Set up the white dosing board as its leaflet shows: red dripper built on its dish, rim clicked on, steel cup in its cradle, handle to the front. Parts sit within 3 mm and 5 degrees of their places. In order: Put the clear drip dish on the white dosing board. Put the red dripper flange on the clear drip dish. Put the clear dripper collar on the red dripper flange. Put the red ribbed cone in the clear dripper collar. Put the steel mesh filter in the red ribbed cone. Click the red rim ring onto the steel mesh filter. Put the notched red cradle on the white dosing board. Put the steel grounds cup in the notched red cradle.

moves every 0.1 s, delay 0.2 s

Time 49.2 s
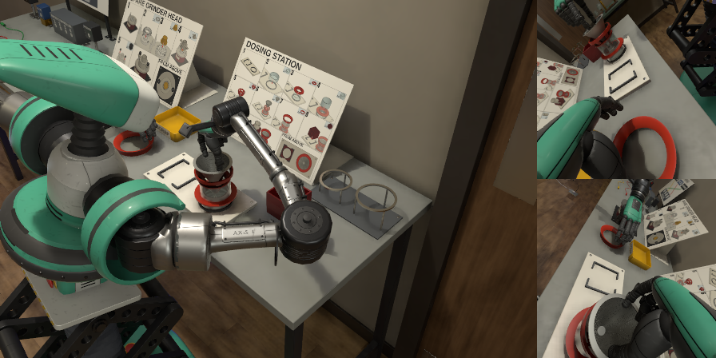C540 R464701509503600502450499587038t513507625i520578625m506544574r491541566l479539560e517674417 L395727574503600498419504559096t515522617i521384617m504383619r488382615l472385595e315664539

R500509500
R500510500 Lt500501499
R500510500
R500508500
R500507500
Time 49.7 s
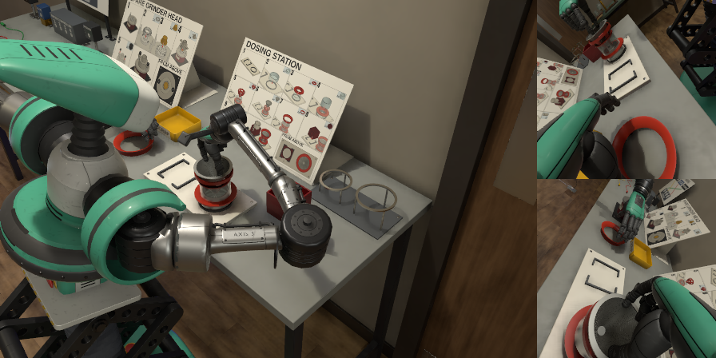C540 R464705510504600504450498587038t513507625i520578625m506544574r491541566l479539560e517676417 L395727574503600498419504559096t515530613i521377613m504377614r487376611l471381591e315664539

R500504500
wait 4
L500500500
L500500501
hold
hold
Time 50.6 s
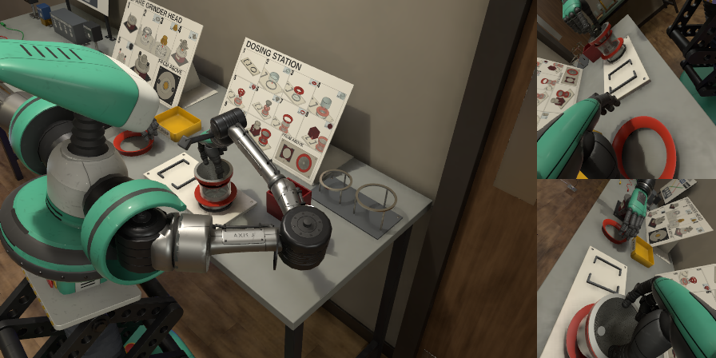C540 R464708510505600504450499587038t513507625i520578625m506544574r491541566l479539560e517677417 L395727574503600498419504559096t515530613i521377613m504377614r488376611l471381591e315664539

hold
Rt502503500i495497500 L499506500
Rt502508500 L497513501
Rt502509500 L497520501
Rt501510500 L498521501
Rt500500499i500497500m500500499r499500499l500500499 L499518500
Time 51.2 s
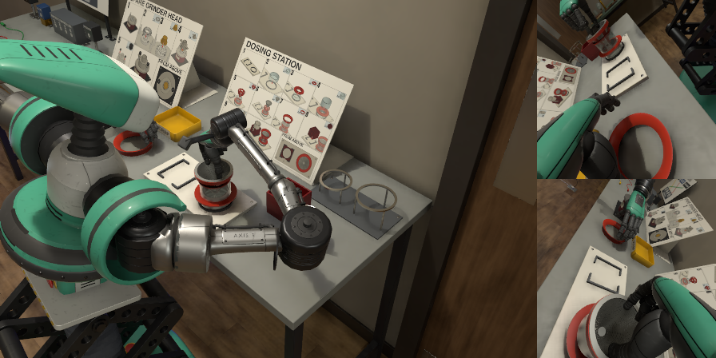C540 R464708510504600504450499587035t514510625i516576626m506544574r491541566l479539560e517677417 L394730574503600498419504559096t515530613i521377613m504377614r488376610l471381591e315664539

Rt500501500i500499500m500499500r499500500 L500512500
Rt500501500i500498500m500499500 L500506500
Rt500503500m500500499r500500499
Rt500501500i499500500m500501500r500500501
Rt500502500i500502500
